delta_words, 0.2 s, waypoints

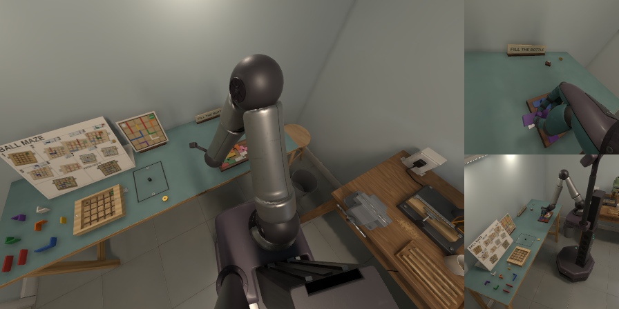R -99 694 446, -28 95 11, 35 -1 94, 3, tips 15 33 124, 16 56 126, 6 45 64, -10 42 57, -22 41 52. Base. Camera 790, 0 84 54, 100 0 0

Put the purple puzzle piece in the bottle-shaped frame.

R right 21 down 1 away 13 cw 17 tipright 1 close 3t500507498i501493498m500500500r500500500l501499501 B500500500
